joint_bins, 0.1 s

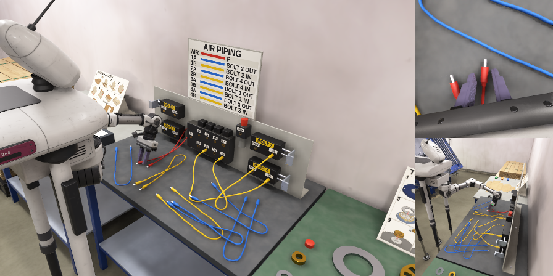R joints -66 94 104 82 -103 -101 164, 670 261 865, -42 -1 -91, -4 100 0, 29. Torso joints 649. Base. Camera -150 -853 1705, 69 57 -46, 65 -76 4

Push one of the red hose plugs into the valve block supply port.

128 128 128 128 128 128 128 0 128 128 128 128
